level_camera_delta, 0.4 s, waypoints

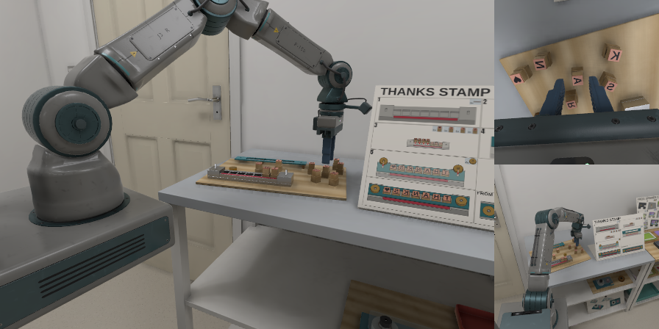R 228 209 799, 0 100 1, -47 1 -88, 34. Base. Camera 276, 0 27 96, 100 0 0

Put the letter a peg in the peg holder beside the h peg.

R498524500500500500500 B500500500
